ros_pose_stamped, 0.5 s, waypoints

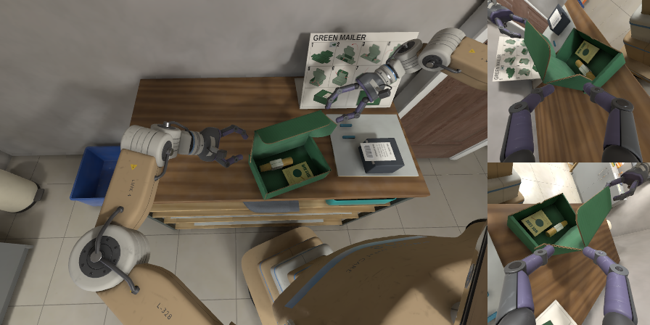R 488 -213 242, -2 78 -62, 62 49 61, 46, tips 0 -32 146, 0 31 147. L 490 114 235, -4 -79 -61, -60 51 -62, 46, tips 0 32 146, 0 -31 147. Base. Camera 193 235 810, 39 -17 -91, -39 -92 0
right_pose: {position: {x: 0.4877, y: -0.2130, z: 0.2418}, orientation: {x: -0.293, y: -0.851, z: -0.409, w: 0.151}}
right_gripper: {position: 0.0458}
right_thumb: {thumb_x: 0.0000, thumb_y: -0.0316, thumb_z: 0.1461}
right_index: {index_x: 0.0000, index_y: 0.0309, index_z: 0.1467}
left_pose: {position: {x: 0.4900, y: 0.1145, z: 0.2349}, orientation: {x: 0.276, y: -0.854, z: 0.414, w: 0.155}}
left_gripper: {position: 0.0464}
left_thumb: {thumb_x: 0.0000, thumb_y: 0.0318, thumb_z: 0.1461}
left_index: {index_x: 0.0000, index_y: -0.0312, index_z: 0.1468}
base: {forward: 0.0000, left: 0.0000, turn_left: 0.000}

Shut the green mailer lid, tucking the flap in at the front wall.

right_pose: {position: {x: 0.4953, y: -0.2055, z: 0.2482}, orientation: {x: -0.257, y: -0.868, z: -0.403, w: 0.137}}
right_gripper: {position: 0.0454}
right_thumb: {thumb_x: 0.0000, thumb_y: -0.0314, thumb_z: 0.1461}
right_index: {index_x: 0.0000, index_y: 0.0301, index_z: 0.1471}
left_pose: {position: {x: 0.5065, y: 0.1007, z: 0.2470}, orientation: {x: 0.232, y: -0.876, z: 0.396, w: 0.150}}
left_gripper: {position: 0.0463}
left_thumb: {thumb_x: 0.0000, thumb_y: 0.0323, thumb_z: 0.1465}
left_index: {index_x: 0.0000, index_y: -0.0310, index_z: 0.1467}
